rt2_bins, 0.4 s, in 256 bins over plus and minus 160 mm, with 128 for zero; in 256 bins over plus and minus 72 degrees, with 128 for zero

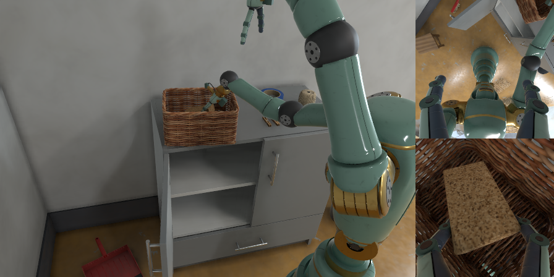R 623 -254 353, 50 -2 -86, -8 -100 -3, 59, tips 0 -38 97, 0 32 97. L 358 19 768, 0 0 -100, 0 -100 0, 83, tips 0 50 96, 0 -49 97. Camera 77 708 1000, 40 -71 -58, -86 -51 3

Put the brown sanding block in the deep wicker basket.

0 128 132 97 126 131 127 121 128 128 128 128 128 128 128 128 128 128 128 128 0 128 128 128 128 128 128
